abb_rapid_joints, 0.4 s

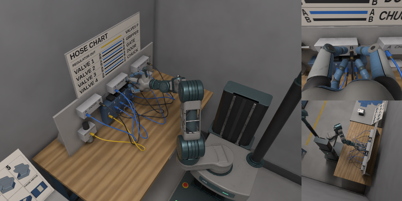R joints 52 88 18 114 -46 -12 104, -67 -638 284, -3 -96 -29, -70 23 -68, 38, tips 0 -28 158, 28 0 157, 0 29 157, -29 0 157. Torso joints 581. Base. Camera 788 41 1146, -62 -39 -69, -54 84 1
MoveAbsJ [51.7,88.2,18.1,113.9,-46.5,-12.3,104.5], vmax, fine, tool0;
g_MoveTo 38.3;
Set_thumb [0.0,-28.3,157.7];
Set_index [28.5,0.0,157.5];
Set_middle [0.0,29.0,157.2];
Set_ring [-29.0,0.0,157.2];
Set_torso [580.7];
Set_base [0.0,0.0,0.0];

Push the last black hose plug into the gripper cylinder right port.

MoveAbsJ [53.8,97.0,5.1,117.8,-52.4,6.7,106.7], vmax, fine, tool0;
g_MoveTo 38.5;
Set_thumb [0.0,-28.5,157.7];
Set_index [28.2,0.0,157.6];
Set_middle [0.0,28.9,157.0];
Set_ring [-29.0,0.0,157.0];
Set_base [0.0,-0.1,0.0];
